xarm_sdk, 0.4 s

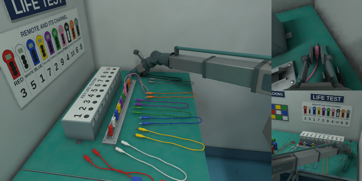R 631 786 20, 29 76 -58, 94 -35 0, 20. Base. Camera -385 571 538, 83 15 -53, 16 -99 -4
arm.set_servo_cartesian([631.2, 785.9, 19.6, 179.9, -54.7, 69.6])
arm.set_gripper_position(181)
base.move(0.0, 0.0, 0.0)

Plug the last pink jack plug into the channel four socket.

arm.set_servo_cartesian([631.1, 785.9, 19.7, 179.9, -54.7, 69.5])
arm.set_gripper_position(0)
base.move(-0.2, 0.0, 0.0)
